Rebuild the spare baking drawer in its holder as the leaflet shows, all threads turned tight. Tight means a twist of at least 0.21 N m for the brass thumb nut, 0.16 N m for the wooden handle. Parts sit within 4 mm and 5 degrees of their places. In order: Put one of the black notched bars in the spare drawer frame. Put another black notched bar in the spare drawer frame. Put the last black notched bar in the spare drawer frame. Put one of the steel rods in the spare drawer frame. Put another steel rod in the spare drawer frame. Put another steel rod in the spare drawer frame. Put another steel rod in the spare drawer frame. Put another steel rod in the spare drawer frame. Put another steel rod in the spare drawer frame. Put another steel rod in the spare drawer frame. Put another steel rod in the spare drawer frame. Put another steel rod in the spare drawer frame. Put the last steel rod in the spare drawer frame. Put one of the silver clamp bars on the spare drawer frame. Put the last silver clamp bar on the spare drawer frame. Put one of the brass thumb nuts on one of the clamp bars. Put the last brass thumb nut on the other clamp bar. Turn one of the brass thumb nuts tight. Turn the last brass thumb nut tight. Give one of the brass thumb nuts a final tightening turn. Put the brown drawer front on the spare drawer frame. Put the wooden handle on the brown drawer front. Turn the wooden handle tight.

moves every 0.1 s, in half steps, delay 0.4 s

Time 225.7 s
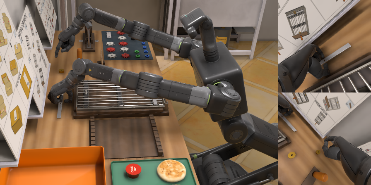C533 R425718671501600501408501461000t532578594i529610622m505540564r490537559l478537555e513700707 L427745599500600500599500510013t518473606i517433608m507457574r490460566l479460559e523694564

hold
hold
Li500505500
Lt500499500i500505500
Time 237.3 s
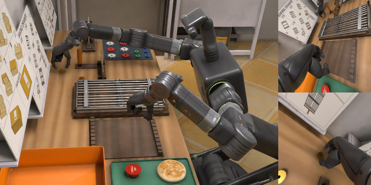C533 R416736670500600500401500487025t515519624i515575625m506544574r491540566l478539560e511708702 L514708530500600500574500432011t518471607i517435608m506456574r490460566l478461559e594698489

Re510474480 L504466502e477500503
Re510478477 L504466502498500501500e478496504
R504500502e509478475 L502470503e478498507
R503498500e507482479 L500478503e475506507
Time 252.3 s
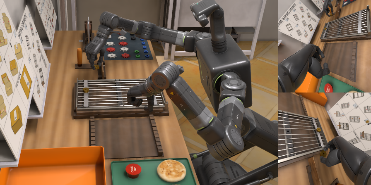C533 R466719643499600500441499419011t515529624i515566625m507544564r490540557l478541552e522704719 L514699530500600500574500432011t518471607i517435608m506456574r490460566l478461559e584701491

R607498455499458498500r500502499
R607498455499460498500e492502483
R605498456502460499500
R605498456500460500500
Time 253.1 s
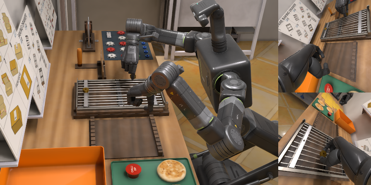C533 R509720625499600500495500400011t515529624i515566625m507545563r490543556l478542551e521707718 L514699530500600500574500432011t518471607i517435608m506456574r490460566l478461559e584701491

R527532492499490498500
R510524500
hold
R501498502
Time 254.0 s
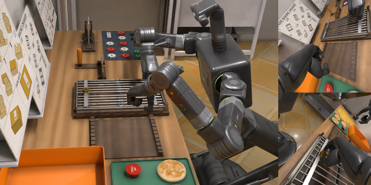C533 R529725617500600499521499402011t515529624i515566625m507545563r490543556l478542551e518711709 L514699530500600500574500432011t518471607i517435608m506456574r490460566l478461559e584701491

R501500504497500500500
R501502504
R502504503
R502506503
R501508502
R501508502
R501506502
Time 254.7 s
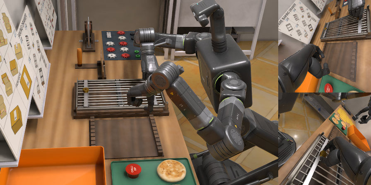C533 R529726617500600498521498402011t515529624i515566625m507545563r490543556l478542551e518712710 L514699530500600500574500432011t518471607i517435608m506456574r490460566l478461559e584701491

R502506503
R502508503
hold
R501502502
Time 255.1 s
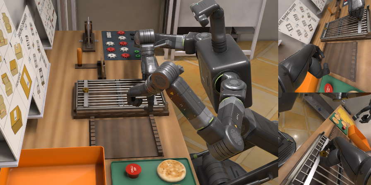C533 R529727617500600498521498402011t515529624i515566625m507545563r490543556l478542551e519713710 L514699530500600500574500432011t518471607i517435608m506456574r490460566l478461559e584701491

R501498502
hold
hold
hold
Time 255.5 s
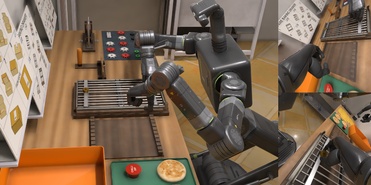C533 R529729617500600498521498402011t515529624i515566625m507545563r490543556l478542551e519714711 L514699530500600500574500432011t518471607i517435608m506456574r490460566l478461559e584701491

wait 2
Lt500500501i500499502
Lt500506508i498492510
Lt500520516i497477517
Lt499531516i497470514
Lt498533508i500470505
Lt499522502
Lt498510499i501491499
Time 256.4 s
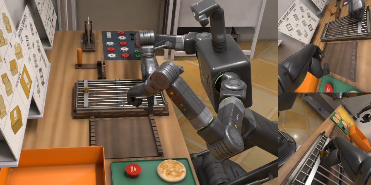C533 R529729617500600498521498402011t515529624i515566625m507545563r490543556l478542551e519714711 L514699530500600500574500432016t518474611i516430615m506456574r490460566l478461559e584701491

Lt498504499
Lt499502499
hold
Lt500501500
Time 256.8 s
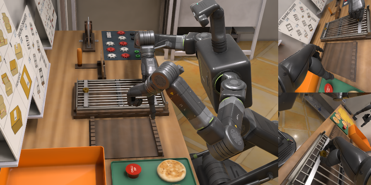C533 R529729617500600498521498402011t515529624i515566625m507545563r490543556l478542551e519714711 L514699530500600500574500432069t516510624i515396624m506456574r490460566l478461559e584701491

hold
hold
hold
R501500502503500500500 L489500519500492500500t500497501i500509502
L477506536500482500500t500491502i500514502
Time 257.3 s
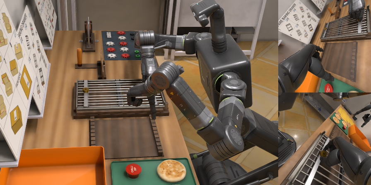C533 R529729617500600498521498402011t515529624i515566625m507545563r490543556l478542551e519714711 L514699530500600500574500432072t515512623i515394624m506456574r490460566l478461559e584701491

R501500502503500500500 L463510554500472500500t500489501i500516501
L455512566500464500500t500489501i500512500
R501500502 L450514572498462501500t500490500i500511500
L450514572498462501500t500489500i500512500
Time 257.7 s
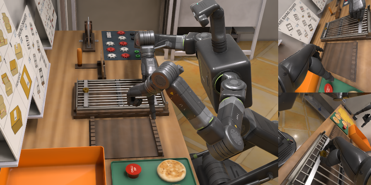C533 R529729617500600499521499402011t515529624i515566625m507545563r490543556l478542551e519714711 L514699531500600500575500434071t515512623i515396624m506456574r490460566l478461559e583701491

L450514572500460503500t500490500i500512500
L451514571501460502500t500490500i500505500
L451514571500460500500t500490500i500504500
L450514572500460500500t500491500
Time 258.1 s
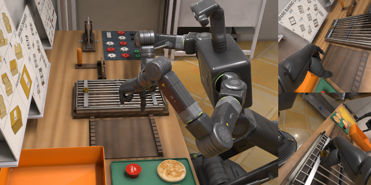C533 R529729617500600500521500402011t515529624i515566625m507545563r490543556l478542551e518713710 L504702543501600500588500453049t515499625i515414625m506456574r490460566l478461559e574701495

L450514572498460501500t500500499i500505499e431482558
L451514571498462501500t500496499i500509499m500500498r500499498l501500498
L450514572500462503500t500497500i500501500m500500501r500499500l501500500
L450516572501462502500t500495500i500502500m500500501
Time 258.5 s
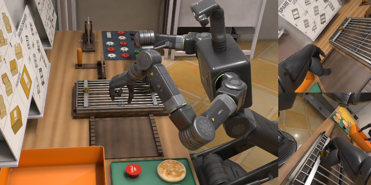C533 R529729617500600500521500402011t515529624i515565625m507545563r490543556l478542551e518713710 L493706557500600500598500480031t515486625i515424626m506456574r490460566l478461559e560700503

L450514569500462500500t500499500i500496500r500500501
L450514569500460500500l500500501
L451514571498460501500
L451514571498462501500
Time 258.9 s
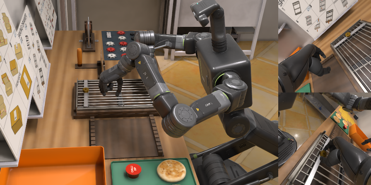C533 R529729617500600500521500402011t515529624i515566625m507545563r490543556l478542551e518713710 L482709572500600500600500508023t515481624i515431625m506457573r490459565l479461558e546697516

L451514571498462501500e465478601
L450514569498462501500e473464605
L452512565500462503500e483456605
L457514559501466502500e490470601
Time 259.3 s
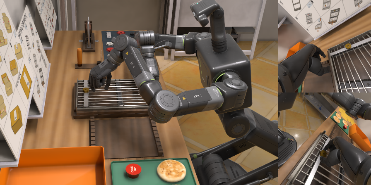C533 R529729617500600500521500402011t515529624i515566625m507545563r490543556l478542551e518713710 L471713586501600500593499536023t515480624i515427625m506456574r490459566l479461559e534695534

L469522545501474502500e494490583
L479534532501482502500e497504558
L489538516e498506527
L498538504e496512505
